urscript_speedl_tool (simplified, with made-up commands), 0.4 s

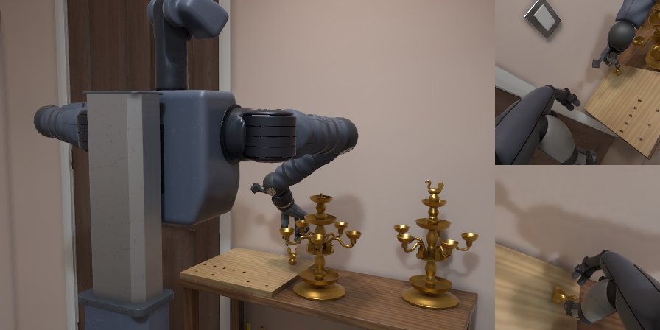R 147 430 1611, 0 100 0, 71 0 70, 34, tips 15 23 124, 23 74 126, 7 70 125, -10 40 66, -21 39 59. L -174 186 1587, 0 100 0, -84 0 -55, 77, tips 15 -1 124, 24 -92 125, 6 -92 125, -10 -40 66, -21 -39 60. Base. Camera 529, 0 12 99, 100 0 0

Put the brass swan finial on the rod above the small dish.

right: speedl(in_tool([0.001, 0.000, 0.037, 0.00, 0.00, 0.00]), a=5)
right: rq_move(165)
right: set_thumb([0.000, -0.005, 0.001])
right: set_index([0.000, -0.003, 0.000])
right: set_middle([0.001, 0.004, 0.001])
right: set_ring([0.000, 0.000, 0.002])
right: set_little([0.001, 0.002, 0.000])
left: speedl(in_tool([-0.001, 0.000, 0.001, 0.00, 0.00, 0.00]), a=5)
left: rq_move(50)
left: set_thumb([0.000, 0.000, 0.000])
left: set_index([0.000, 0.000, 0.000])
left: set_middle([0.000, 0.000, 0.000])
left: set_ring([0.000, 0.000, 0.000])
left: set_little([0.000, 0.000, 0.000])
set_base([0.000, 0.000, 0.000])
